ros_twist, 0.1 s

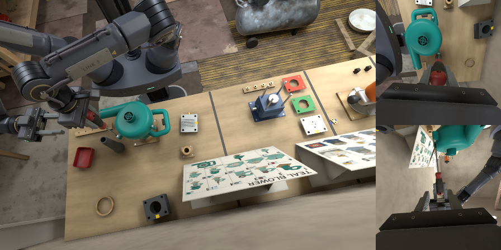R 405 -196 336, 18 98 -7, -98 18 -1, 45. L 424 -72 350, 1 0 -100, 98 -19 1, 32. Base. Camera 714 242 888, -36 -3 -93, 19 98 -10

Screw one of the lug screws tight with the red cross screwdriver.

right_twist: {linear: {x: 0.000, y: 0.000, z: 0.000}, angular: {x: 0.00, y: 0.00, z: 0.00}}
right_gripper: {position: 0.045}
left_twist: {linear: {x: 0.008, y: -0.011, z: -0.009}, angular: {x: 0.01, y: 0.00, z: 2.18}}
left_gripper: {position: 0.027}
cmd_vel: {linear: {x: 0.000, y: 0.000}, angular: {z: 0.00}}
